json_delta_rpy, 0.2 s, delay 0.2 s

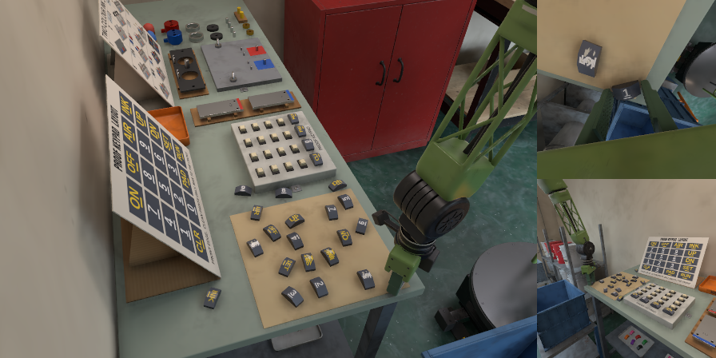R 737 238 860, 0 0 -100, -69 -73 0, 46. Base. Camera 1039 676 1613, -6 -71 -70, -100 9 0

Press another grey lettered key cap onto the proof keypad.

{"arm": {"grip": 0.29}}
